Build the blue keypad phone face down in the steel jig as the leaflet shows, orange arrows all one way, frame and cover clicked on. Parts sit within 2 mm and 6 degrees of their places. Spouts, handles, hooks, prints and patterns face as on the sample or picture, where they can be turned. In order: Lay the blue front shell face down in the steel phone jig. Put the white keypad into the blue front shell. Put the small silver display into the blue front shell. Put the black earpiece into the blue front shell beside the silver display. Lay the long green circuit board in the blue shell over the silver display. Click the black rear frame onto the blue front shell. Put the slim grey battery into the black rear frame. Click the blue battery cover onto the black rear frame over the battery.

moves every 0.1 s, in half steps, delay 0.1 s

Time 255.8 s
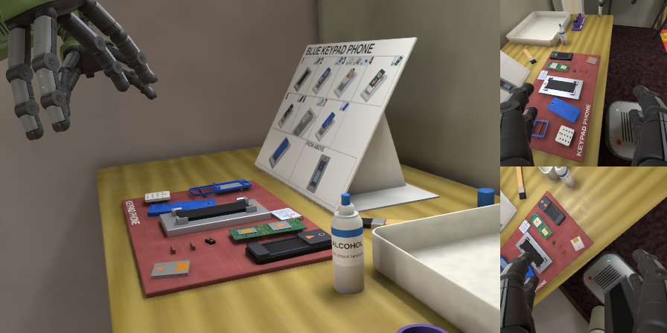C513 R457507389527596510462520410126t518426647i518574647m482574647r482426647e379487361 L439512471543561434413508452126t518574647i518426647m482426647r482574647e361489457

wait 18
R500500500500502500500 Lt500499500i500501500m500501500r500499500
R500500500502508502500t500506500i500494500m500494500r500506500 L509502504503492507500t500494500i500506500m500506500r500494500
R504500501505520505500t500512500i500489500m500489500r500511500 L524506511505482515500t500488500i500512500m500512500r500488500
R510498502511546508500t500511500i500489500m500489500r500511500 L552524525508462528500t500489500i500512500m500512500r500488500
R515498505516570513500t500509499i500489499m500489499r500511499 L578544539512440539500t500491500i500511500m500511500r500489500
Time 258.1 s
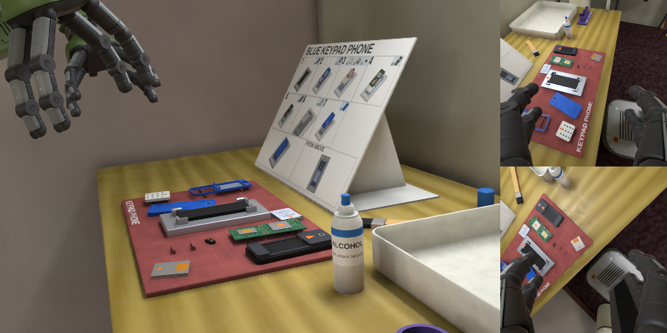C513 R458507389526596509451522416114t518435647i518565647m482565647r482435647e380487361 L443514472543567439417503444114t518565647i518435647m482435647r482565647e362489458

R519500508517586516500t500506500i500489500m500489500r500511500 L593562546514422542500t500494500i500511500m500511500r500489500
R521500508517596518500t500505500i500489500m500489500r500511500 L598570547515414538500t500495500i500511500m500511500r500489500
R521498506517598518500t500506500i500488500m500488500r500512500 L600574549515408528500t500495500i500511500m500511500r500489500
R519498506515600515500t500507500i500489498m500489498r500511498 L600574549515406517500t500493500i500511498m500511498r500489498
R517500506513600515500t500508500i500489494m500489494r500511494 L596574547515408507500t500492500i500511493m500511493r500489493
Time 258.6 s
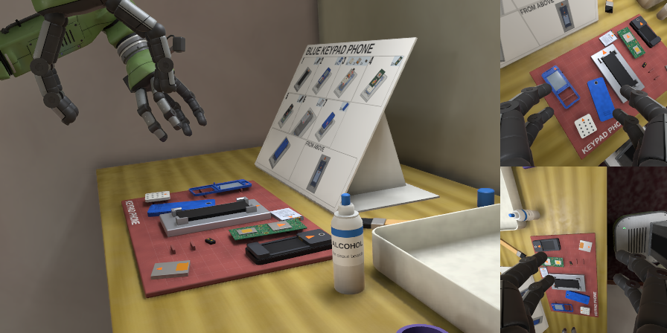C513 R463507391517598506403518486087t518445647i518549647m482549647r482451647e390487365 L468532486546587482479491403088t518555647i518451647m482451647r482549647e370493464

R517500506511600515500t500508500i500488487m500488487r500512487 L589574541515414499500t500491500i500512488m500512488r500488488
R519502506509600514500t500508498i500488486m500488486r500512486 L563572530513436495500t500491497i500505493m500505493r500495493
R519510508507600514500t500509494i500490490m500490490r500510490e521466508 L535566518509462494500t500491494i500504493m500504493r500496493e515508497
R517528508505602513500t500509491i500496495m500496495r500504495e519480508 L513548507505482495500t500491491i500503495m500503495r500497495e509512498
R515544505504602511500t500510488i500498499m500498499r500502499e521500508 L502526502t500494492e502510498
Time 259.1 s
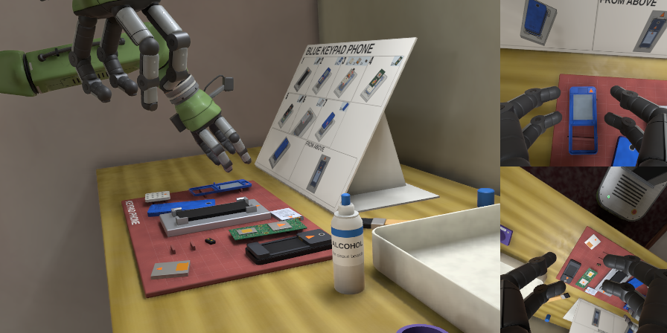C513 R468509393507600502430503572056t518459643i518530631m482530631r482470631e397479367 L486551495546587517535500406060t518541643i518465635m482465635r482535635e382495465

R515556505500594508500t500511492i500498499m500498499r500502499e519512508 L496512499t500496494
R513562505498582508500t500505501i500494498m500494498r500506498e519520506 L498502500t500497495e500500500
R509562504499556504500t500498501i500499500m500499500r500501500e509524504 Lt500497497i500501500m500501500r500499500e502498500
R506554501502530502500t500501496 Lt500499502i500505499m500504499r500496499
R500538500t500500495i500501500m500501500r500499500 Lt500501501i500500499m500500499r500500499
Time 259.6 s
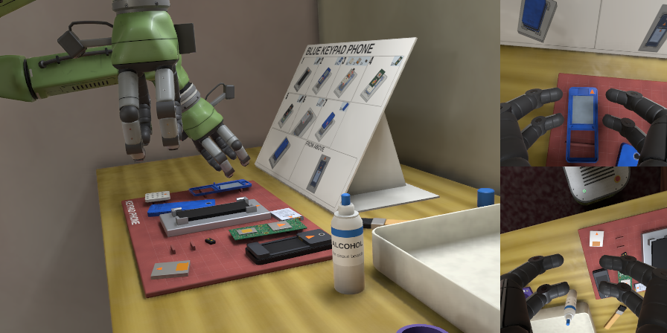C513 R472525395500600500493500600043t518467636i518527630m482527630r482473630e402482369 L486554495547587518536500407050t518533634i518467632m482467632r482533632e382497465

R496520499500502498500t500503497i500496499m500496499r500504499 Lt500500499i500500499m500500499r500500499
Rt500499499i500501500m500501500r500499500 Lt500499496i500497500m500498500r500502500
Rt500501499i500498500m500498500r500502500
R498500500t500502499i500503501m500503501r500497501
Rt500502499
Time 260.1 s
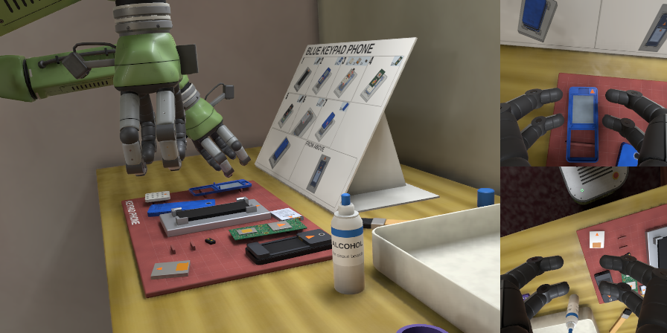C513 R472529395500600500496500600041t518469631i518526630m482526630r482474630e402485369 L486554496547586518536500407050t518533632i518467631m482468631r482532631e382497465

hold
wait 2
R498498500
R498496500 L496498499
R496496499
hold
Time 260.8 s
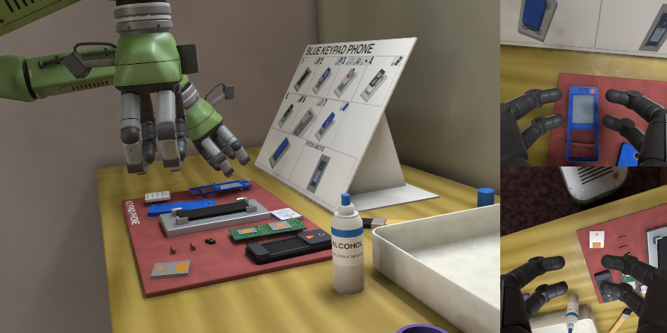C513 R472529395500600500496500600042t518471631i518529631m482529631r482471631e402485369 L486554495547586518536500407050t518533632i518467632m482467632r482533631e382497465

L498498500
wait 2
L498510500
L498520500
L498522500
L498520498498498500500
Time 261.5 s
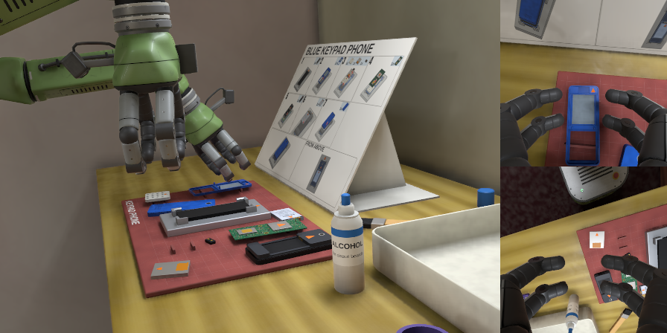C513 R472529395500600500495500600042t518471631i518529631m482529631r482471631e401485369 L486556496547586519536500407050t518533632i518467632m482467632r482533631e382497465

L498518498
L498510500500500500500
L498504500
hold
hold
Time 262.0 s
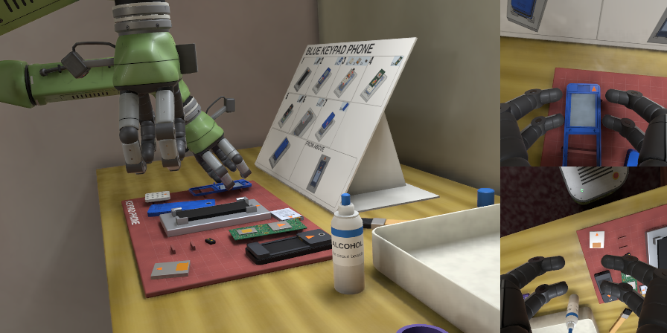C513 R472529395500600500496500600042t518471631i518529631m482529631r482471631e401485369 L486560495546587518537500407050t518533632i518467632m482467632r482533631e383497465

Lt500497499i500503499m500503499r500497499
Lt500495499i500505499m500505499r500495499
Li500505499
Li500504500
Lt500497499i500502499
Lt500499500i500501500m500502500r500498500
hold
Lm500503500r500497500
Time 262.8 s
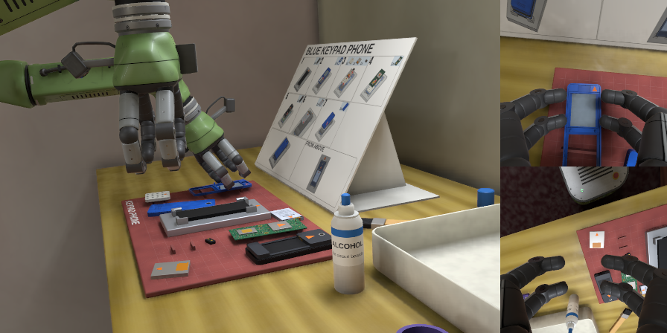C513 R472529395500600500495500600042t518471631i518529631m482529631r482471631e401485369 L486560495546587518537500407039t518527631i518473630m482471631r482529631e383497465

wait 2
L498492500m500504499r500496499
L498482500
L499462494
L499450484
L498458453500502500500m500505498r500495498
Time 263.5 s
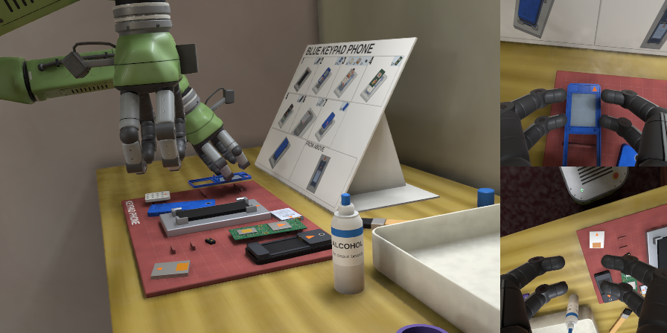C513 R472529395500600500496500600042t518471631i518529631m482529631r482471631e401485369 L486554494547587518537500407039t518527631i518473631m482471631r482529631e382497465

L498474420500504500500
L498488393500506500500
L499496379500506500500m500506498r500494498
L499498377500506500500
L499500387498506502500m500506497
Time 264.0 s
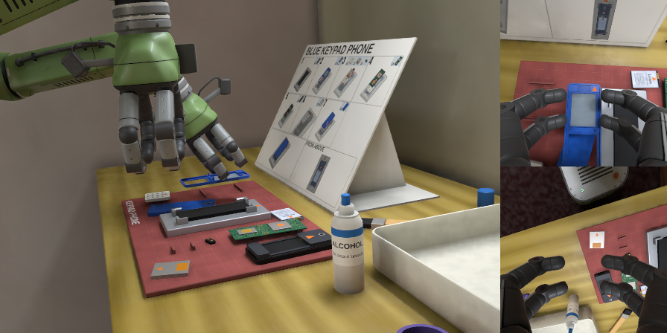C513 R472529395500600500496500600042t518471631i518529631m482529631r482471631e401485369 L486549469547586517533501406039t518527631i518473631m482471631r482529631e379496461

L497504416r500494497
L497506446498504500500m500507497r500493497
L497508473
L498512491
Lm500508497r500492497
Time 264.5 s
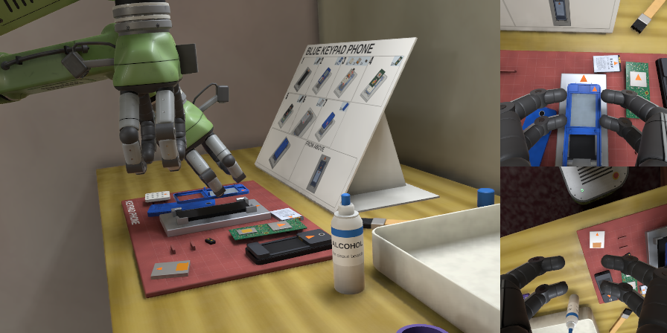C513 R472529394500600500495500600042t518471631i518529631m482529631r482471631e401485369 L486551452548587515530500405039t518527631i518473631m482471631r482529631e380496458

L500502502500500500500
hold
L498500502
Lm500509497r500491497
Lr500491496
L498500500
L498506500m500510497r500490496
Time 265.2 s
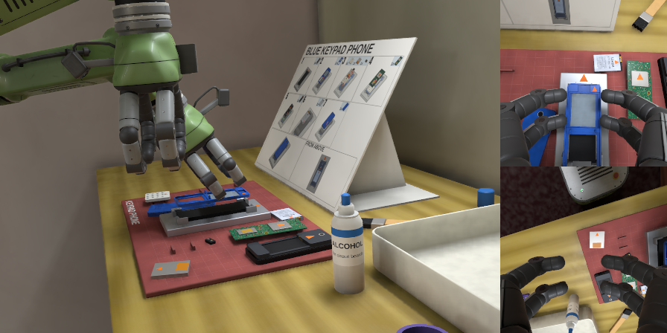C513 R472529395500600500496500600042t518471631i518529631m482529631r482471631e401485369 L486552453548587515530500405039t518527631i518473631m482471631r482529631e380496458

L498514500
L500516502500498498500m500510496
L500514502m500511496
L498512500r500489496
L498508500t500503499i500497500m500508496r500493496
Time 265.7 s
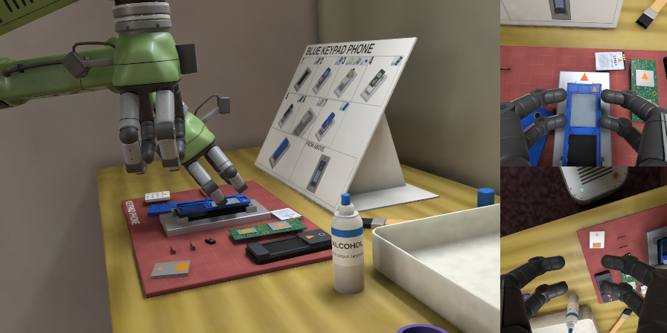C513 R472529395500600500496500600042t518471631i518529631m482529631r482471631e401485369 L486555453548586516531500405039t518527631i518473631m482471631r482529631e380496458

Lt500506501i500494501m500505498r500496498
Lt500505501m500504498
Lm500503499r500497499
Li500499501m500502500r500498500
Lm500501500
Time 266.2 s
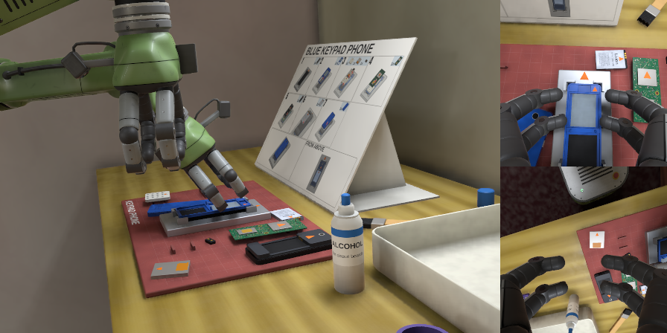C513 R472529395500600500495500600042t518471631i518529631m482529631r482471631e401485369 L486557453548586516531500405050t518533632i518467632m482471631r482529630e380497458

Lr500499500
Lm500499500r500500501
Lr500501500
L498498500m500497501r500502501
L498488500m500497501r500503501
L493474505t500499499i500501499m500498500r500502500
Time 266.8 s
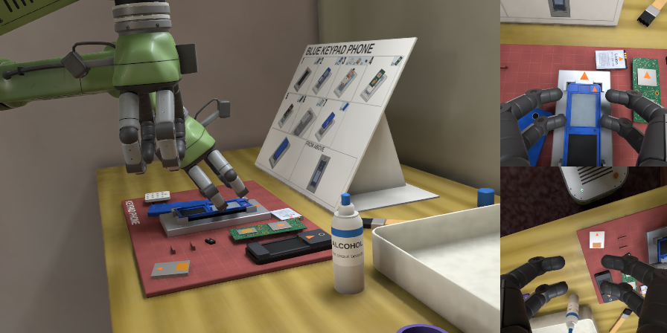C513 R472529395500600500496500600042t518471631i518529631m482529631r482471631e401485369 L486556453548586516531500405050t518533632i518467632m482470631r482530631e380497458

L474460525500502502500m500499499r500501499
L451454549500506502500t500499499
Re500498500 L427466577499510504500i500501499e427506517
L408486597499512504500
L401496604499512504500
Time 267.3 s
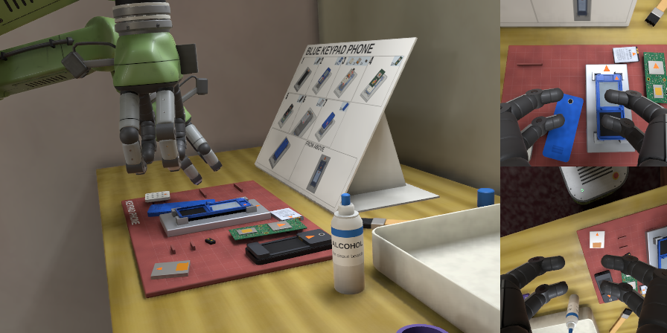C513 R472529394500600500495500600042t518471631i518529631m482529631r482471631e401485369 L474548465547587512526500403047t518532631i518468631m482468631r482531631e370496460

L406502599499510504500
L430516573501508504500
L456528544
L479530520
L494524507
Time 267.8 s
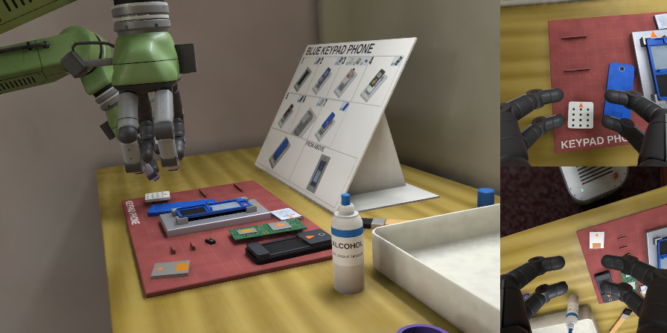C513 R472529395500600500496500600042t518471631i518529631m482529631r482471631e401485369 L456551484546589508518500402047t518532631i518469631m482468631r482531631e354496457

L498514500500500500500
L498504500
hold
hold
hold
L500510498
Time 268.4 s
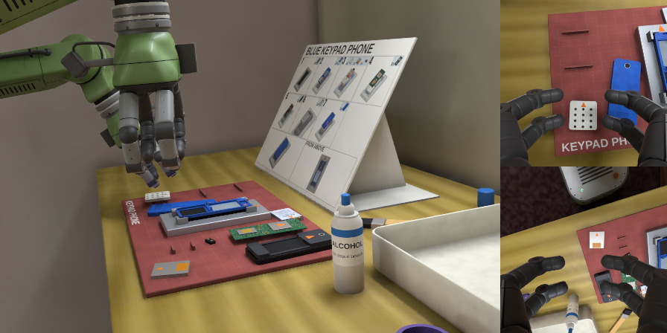C513 R472529395500600500495500600042t518471631i518529631m482529631r482471631e401485369 L456554485545589508518500402047t518532631i518469631m482468631r482531631e353497457

L500520498
L498522500
L498518500
L498514500
L498510498
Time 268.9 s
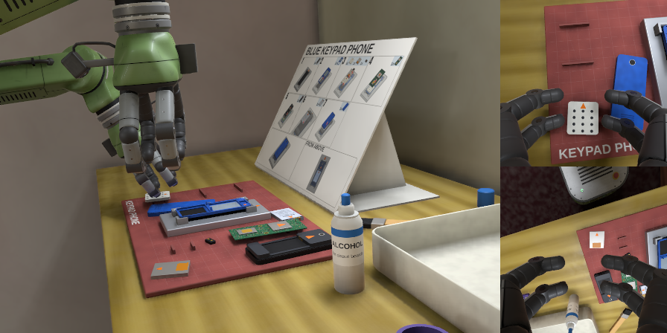C513 R472529395500600500495500600042t518471631i518529631m482529631r482471631e401485369 L456559485545589508518500402047t518532631i518469631m482468631r482531631e354497457

hold
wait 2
Lt500496500i500505500m500505500r500495500
hold
Li500505500m500505500r500495500
Li500501500m500501500r500499500
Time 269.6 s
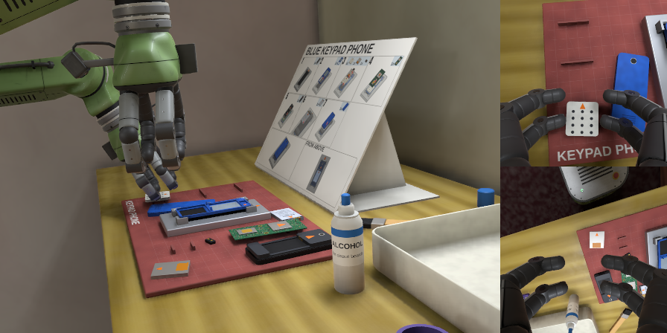C513 R472529395500600500496500600042t518471631i518529631m482529631r482471631e401485369 L456560484545589508518500402041t518529631i518472631m482471631r482528631e354497457

Lt500497499i500504499m500504499r500496499
Lt500499500i500502500m500502500r500498500
Lm500502499r500498499
Lt500499499i500504498m500506498r500494498
Lt500496498i500507497m500509496r500491496
Li500507497
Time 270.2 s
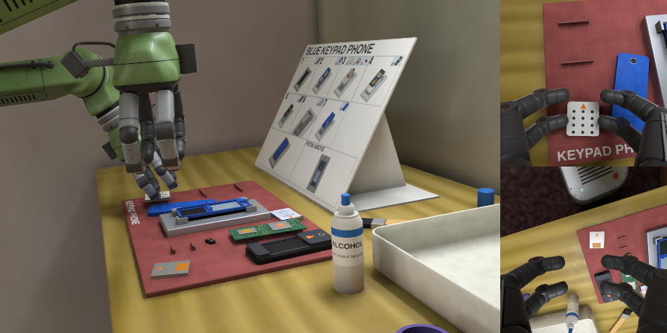C513 R472529395500600500496500600042t518471631i518529631m482529631r482471631e401485369 L456560484545589508518500402034t518526630i518476630m482473631r482526631e354497457

hold
Lt500501502i500495503m500502500r500498500
Li500493503m500503500
hold
Lr500497500
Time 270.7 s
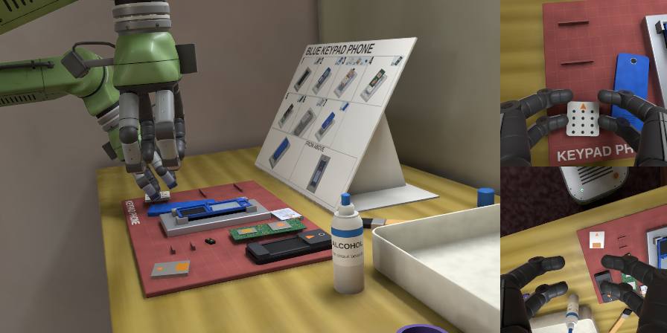C513 R472529395500600500496500600042t518471631i518529631m482529631r482471631e401485369 L456560484545589508518500402029t518524630i518478630m482473631r482526631e354497457

L500494500m500504499
L500484500
L504468493m500504499r500496499
L510454482m500504499
L524458454500496500500m500505499r500495498
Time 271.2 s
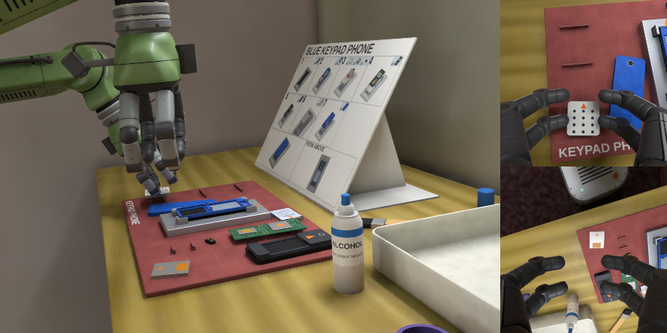C513 R472529395500600500495500600042t518471631i518529631m482529631r482471631e401485369 L456556484546589508518500402033t518524631i518475630m482474631r482527632e354497457

L546476418500492500500
L562492390500488500500m500505498r500494497
L570496380500488500500m500506498
L561500392498490500500m500506497
L546500418498492500500r500494497
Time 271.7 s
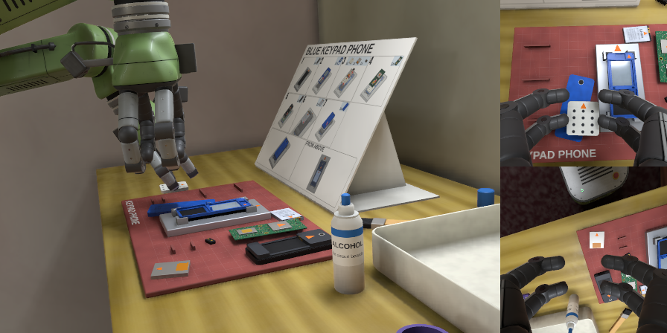C513 R472529395500600500495500600042t518471631i518529631m482529631r482471631e401485369 L469550462545589513526501403033t518524631i518475630m482474632r482526631e365496461

L527504448m500507497r500493497
L510512480m500507497
L499514496498500500500
Lm500508497r500492497
L498500502m500508496
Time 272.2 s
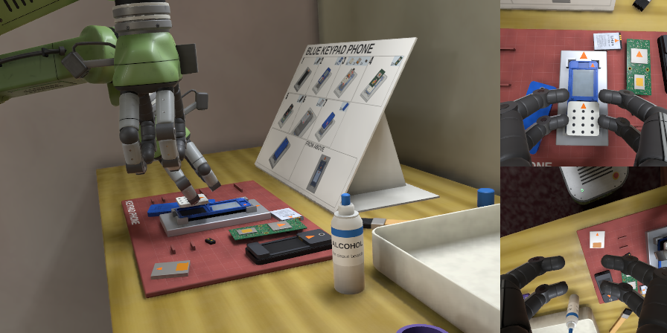C513 R472529394500600500495500600042t518471631i518529631m482529631r482471631e401485369 L476553449544589514530500405033t518524631i518475630m482474631r482526631e374496458

hold
Lm500509496r500491496
hold
hold
L498508502m500510496r500490496
L498516502
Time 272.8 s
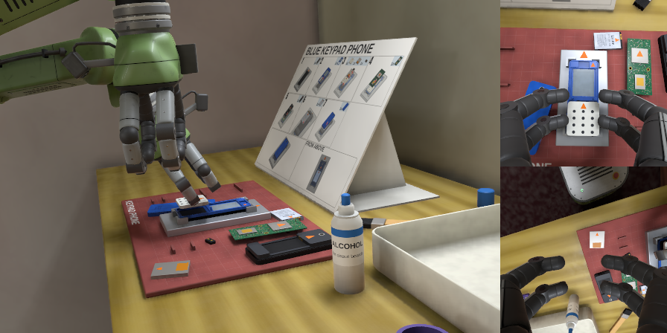C513 R472529395500600500496500600042t518471631i518529631m482529631r482471631e401485369 L476553450544589514530500405033t518524631i518475630m482474631r482526631e374496458

L498516500
L500512500t500504500i500497500m500507496r500493496
Lt500507500i500493501m500503497r500497497
L498500500m500502497r500498497
Li500495500m500501497r500499497
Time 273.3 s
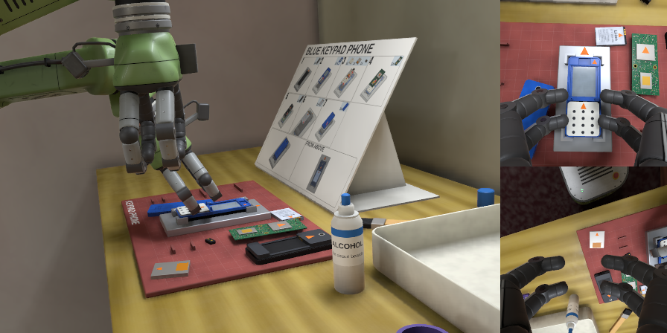C513 R472529395500600500496500600042t518471631i518529631m482529631r482471631e401485369 L476557450544589514530500405039t518528631i518473630m482473630r482527630e374497458

Lm500500498r500500498
Lm500499499r500501499
hold
Lm500497501r500503501
Lm500496502r500504502
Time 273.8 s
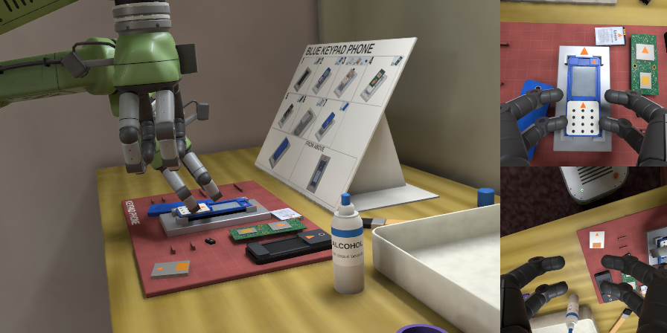C513 R472529395500600500496500600042t518471631i518529631m482529631r482471631e401485369 L476556450544589514530500405047t518532631i518468631m482473628r482527628e374497458

hold
Lm500498502r500502502
R498500500
R498508500 L498490500
R498520500 L499478504500502500500t500498500i500503500m500503500r500497500
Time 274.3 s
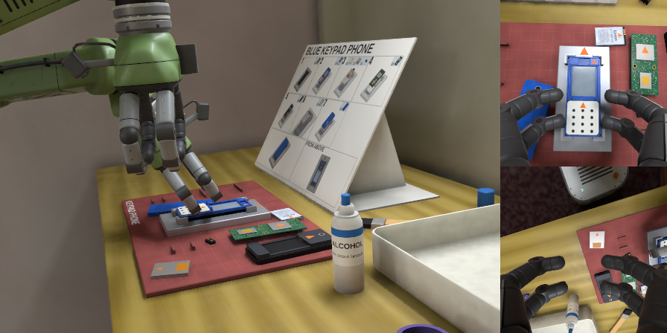C513 R472529395500600500495500600042t518471631i518529631m482529631r482471631e401485369 L476556450544589514530500405047t518532631i518468631m482469631r482531631e374497458

R498542502 L502458521500514502500t500496500i500505500m500505500r500495500
R494562507 L507438542500530508500m500504500r500496500
R489574532 L515428575500554512500t500497499i500502499m500502499r500498499
R483578552 L525426605499576514500t500495498i500505498m500505498r500495498
R487578542 L530428623498588512500t500500499i500502500m500502500r500498500
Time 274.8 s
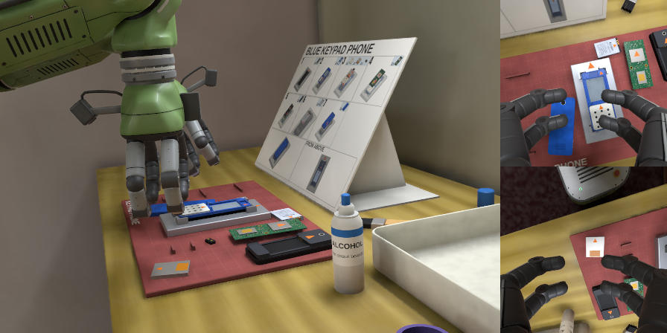C513 R471545399500600500495500600042t518471631i518529631m482529631r482471631e401490369 L479542461540591500500500400039t518527630i518473630m482473630r482527630e376494460

R494570521 L529434625494590507500t500499500i500504499m500504499r500495499
R496550507 L529452625492592498500t500502501i500498501m500498501r500502501
R496528501 L528472622489590492500i500498501
R496512499 L525488617487586485500
L523494607485576483500
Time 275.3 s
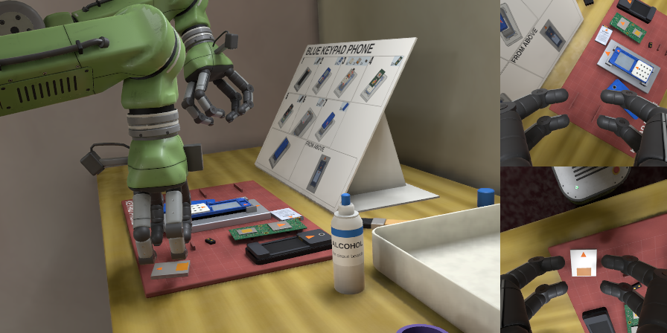C513 R469559403500600500496500600042t518471631i518529631m482529631r482471631e401496369 L487530494526590465425495433037t518527630i518474630m482474630r482526630e400484478

L517496575489554485500
L510494541496530489500
L501496515501512494500
L500494500
hold
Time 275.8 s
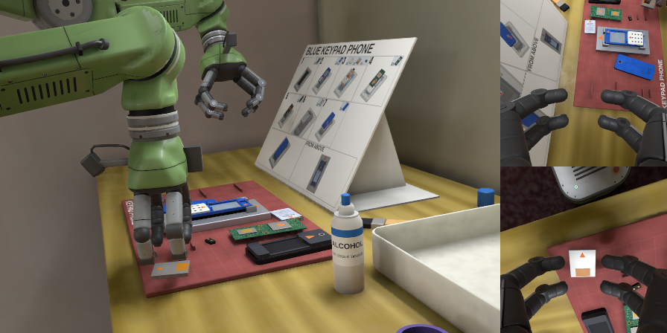C513 R469559404500600500495500600042t518471631i518529631m482529631r482471631e400496368 L490530508519585450407500464038t518527630i518473631m482473630r482527630e414472495

hold
L500500500500500500500
hold
R500500500 L498498500
hold
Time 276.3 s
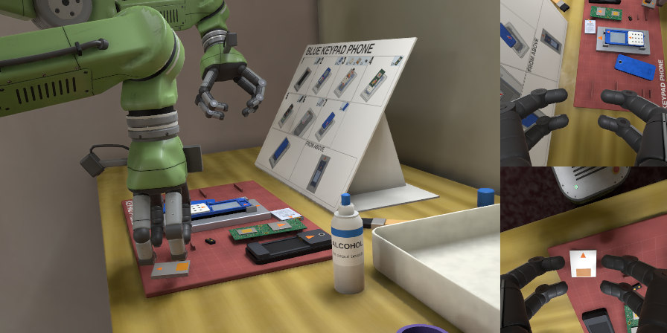C513 R470559404500600500495500600042t518471631i518529631m482529631r482471631e400496368 L490530508519585451407500464038t518527630i518473631m482473630r482527630e414472495

R498500498
hold
L498498498
hold
R500506500
R500514500
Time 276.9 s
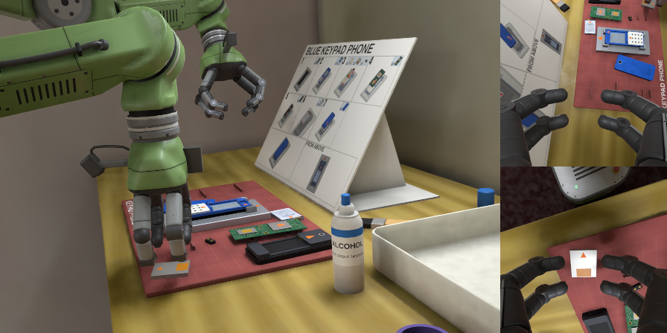C513 R470559403500600500495500600042t518471631i518529631m482529631r482471631e400496368 L490530508519585451407500464038t518527630i518473631m482473630r482527630e414472495

R498520498500502500500
R498520498
R498516498
R498512500
R498508500
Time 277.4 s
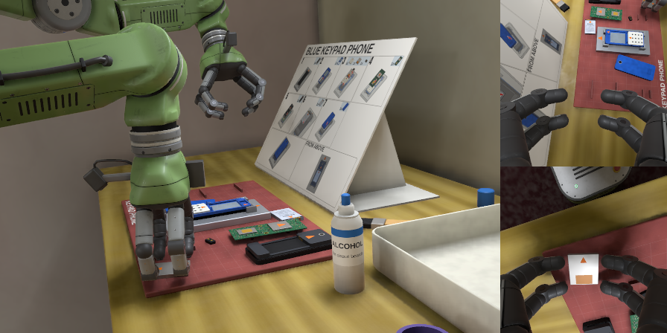C513 R470564403500600500496500600042t518471631i518529631m482529631r482471631e401497369 L490530508519585451407500464038t518527630i518473631m482473630r482527630e414472495

hold
hold
Rt500504500i500497500m500497500r500503500
Rt500506500i500495500m500495500r500505500
Ri500495500m500495500r500505500
Rt500503500i500495500m500495500r500505500
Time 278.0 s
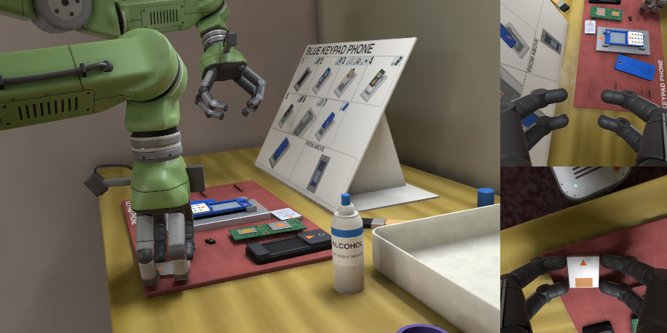C513 R470565403500600500496500600036t518474631i518527631m482526631r482474631e401497369 L490530508519585451407500464038t518527630i518473631m482473630r482527630e414472495

Rt500499499i500498499m500498499r500502499
Rt500501498i500494497m500495497r500505497
hold
Ri500496498r500504498
Rt500502500r500505499
Rt500503499i500495498m500495498r500506498
Rt500504499i500494498m500494498r500507498
Rm500493498
R498492498
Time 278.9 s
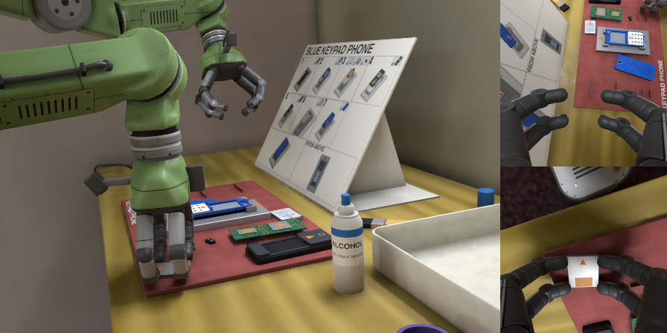C513 R470565403500600500496500600033t518475630i518524630m482524630r482476630e401497369 L490530508519585451407500464038t518527630i518473631m482473630r482527630e414472495

R498480500500498500500
R502460502500494500500r500508497
R502446509500482500500
R506454522500454500500
R511470537500424500500i500497499m500492497
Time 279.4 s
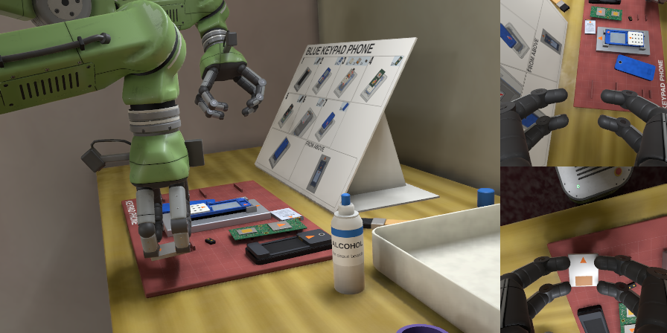C513 R470556405500600500486500599025t518478629i518519628m482524630r482476630e401495369 L490530508519585451407500464038t518527630i518473631m482473630r482527630e414472495

R513486546500408500500
R508496530500438500500
R502500511500476500500
hold
hold
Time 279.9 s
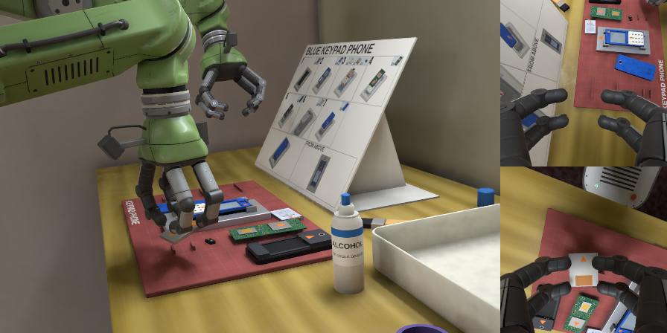C513 R473554412500600499439501579023t518479629i518517628m482524630r482476630e406493372 L490530508519585451407500464038t518527630i518473631m482473630r482527630e414472495

R498498498500500500500
hold
hold
R501510494494500509500
R504520489488500516500
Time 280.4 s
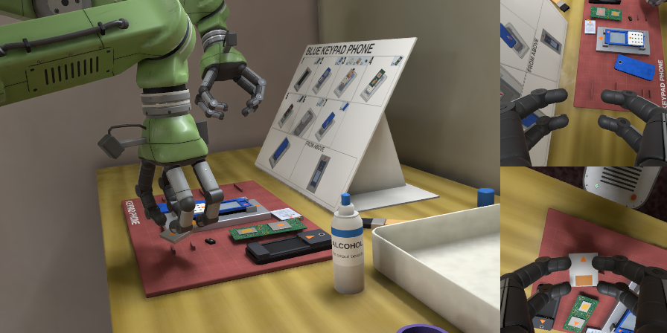C513 R472554412499600499439500579023t518479629i518517628m482524630r482476630e406493372 L490530508519585451407500464038t518527630i518473631m482473630r482527630e414472495

R507522487486500519500
R507522487486500519500
R504520489488500518500
R502516490489500514500
R502514492494500509500
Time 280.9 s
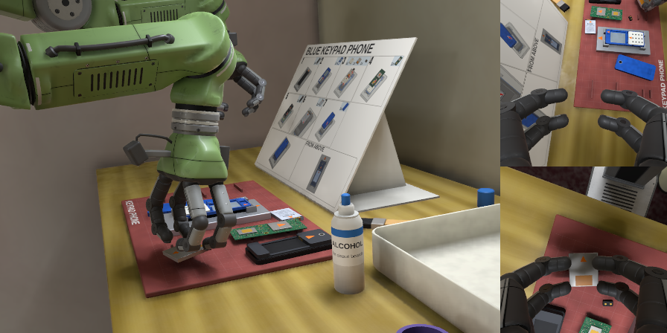C513 R474560409482597487438499579023t518479629i518517628m482524630r482476630e417492378 L490530508519585451407500464038t518527630i518473631m482473630r482527630e414472495

R501512496497500504500
R498510498
R498508500
Rt500498501i500502501m500495498r500505498
Rt500495501i500508502m500501499r500499499
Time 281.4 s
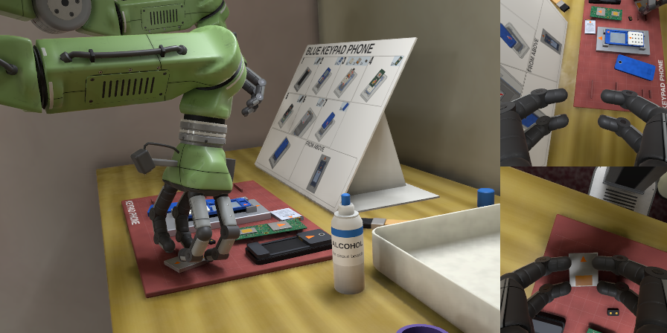C513 R474563408479597484438499579023t518479629i518517628m482524630r482476630e420492380 L490530508519585451407500464038t518527630i518473631m482473630r482527630e414472495

Rt500493502i500511503m500504500r500496500
Rm500505500r500495500
hold
hold
hold
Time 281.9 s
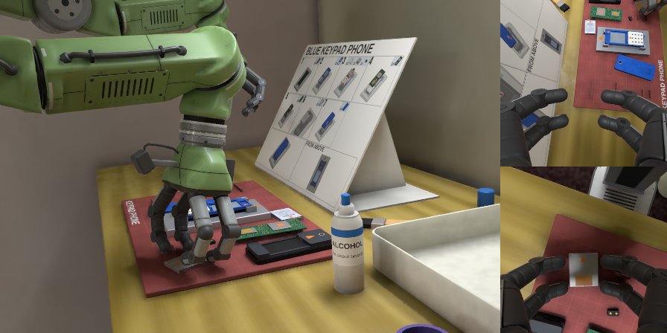C513 R474563408479597485439500579041t518471631i518528631m482529630r482471630e420492380 L490530508519585451407500464038t518527630i518473631m482473630r482527630e414472495

Ri500501500
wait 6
R498498498
hold
hold
R482498486492500509500
R470498477487500516500
R477498483489500512500
hold
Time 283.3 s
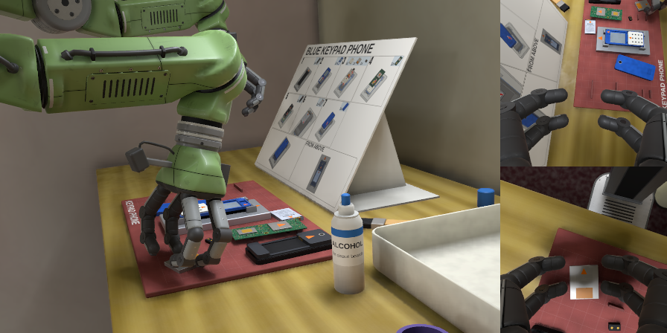C513 R470563405473594479439500579042t518471631i518529631m482529630r482471630e421491380 L490530508519585451407500464038t518527630i518473631m482473630r482527630e414472495

hold
R498498498
R498498498t500503500i500497500m500498501r500502501
Rt500505500i500495500m500495501r500505501
Rt500505500i500495500m500495500r500505500
Ri500495500m500495500r500505500
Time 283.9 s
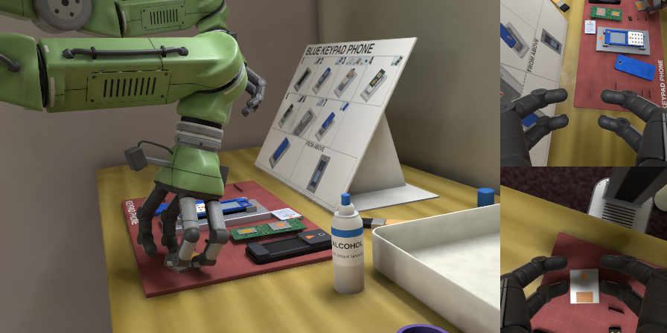C513 R470562405472593478439500579035t518475631i518526631m482526631r482474631e421490380 L490530508519585451407500464038t518527630i518473631m482473630r482527630e414472495

Rt500502500
Rt500499500i500499500m500499500r500501500
Rt500499499i500497499m500496498r500504498
Rt500501498i500494497m500493497r500507497
Rt500503498i500492497m500491496r500509496
hold
